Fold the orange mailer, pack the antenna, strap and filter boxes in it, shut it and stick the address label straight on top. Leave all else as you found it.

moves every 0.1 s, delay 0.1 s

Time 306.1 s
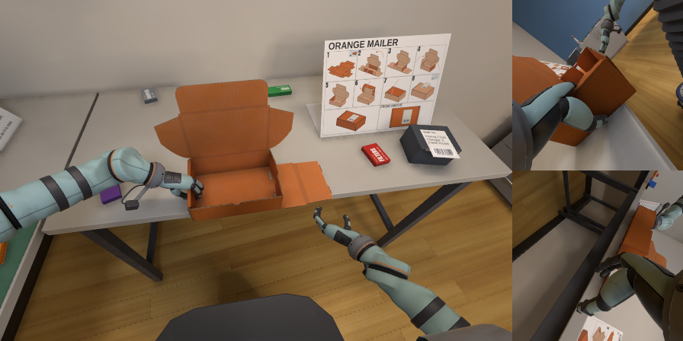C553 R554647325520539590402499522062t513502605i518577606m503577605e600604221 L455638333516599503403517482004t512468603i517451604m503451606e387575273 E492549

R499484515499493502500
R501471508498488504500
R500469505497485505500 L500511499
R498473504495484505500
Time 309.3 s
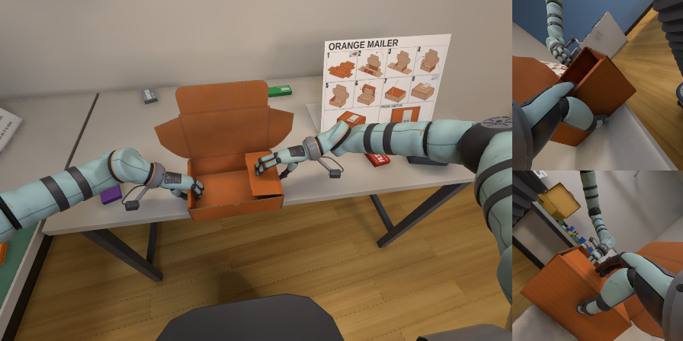C553 R509623343446584490418445485063t513502605i517577605m503577605e590559309 L455638333516599503403517482004t512468603i517451604m503451606e387575273 E492549

R499501500501500495500t500501500i500496500m500497500
R498501500502500490500t500507500i500490500m500491500
R498501500502500489500t500511500i500487500m500488500
R498502500502501488500t500503500i500498500m500491500
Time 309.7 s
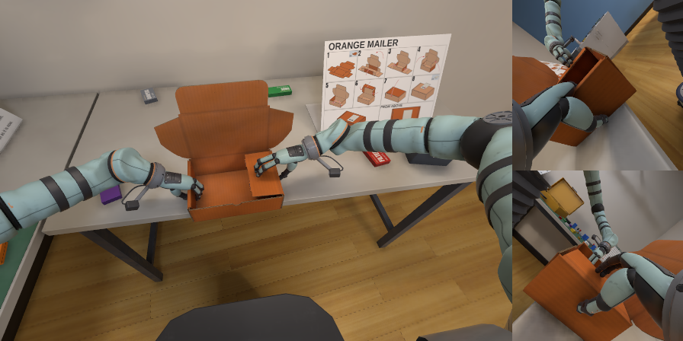C553 R509624343454589492413453484056t513505605i517572605m503574605e589554311 L455638333516599503403517482004t512468603i517451604m503451606e387575273 E492549

R498504499503500486500t500505500i500499500m500501500
R498507499503500485500m500504500
R498508500502500485500i500498500
R498508500502500486500t500505500i500494500m500497500
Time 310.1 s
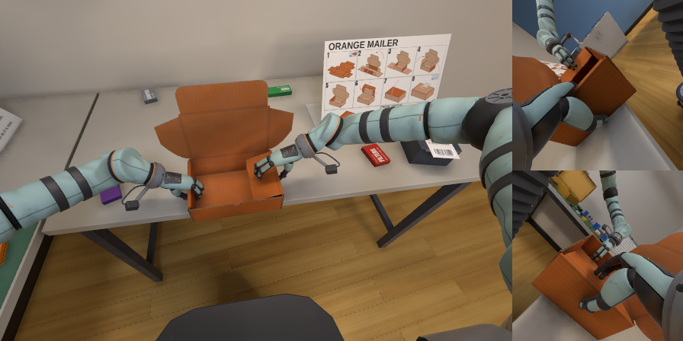C553 R509626343470595495406470483049t513508605i517569605m503572605e586548313 L455638333516599503403517482004t512468603i517451604m503451605e387575273 E492549

R499509500502500487500t500505499
R500509500502500489500t500505499i500495500m500495499
R501509500502500491500t500506499i500495500m500496499
R501509500501500493500i500495500m500496500
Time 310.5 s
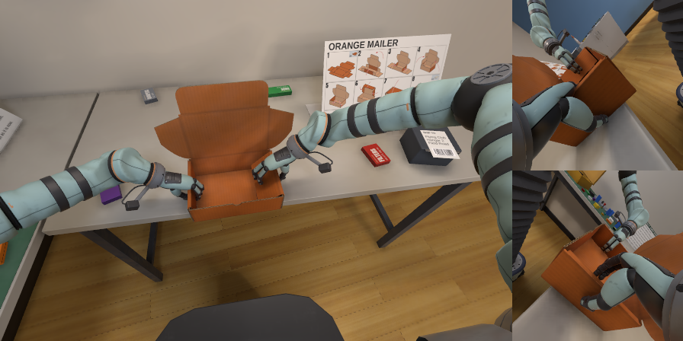C553 R509630343489599498402489482042t513512604i517565605m503569605e579542316 L455638333516599503403517482004t512468603i517451604m503451606e387575273 E492549

R501508500501500495500t500505500i500495500m500497500
R501506501501500496500t501505500i500495500m500497500
Rt501507500i500495500m500497500
R501501500t500508499i500494499m500496500
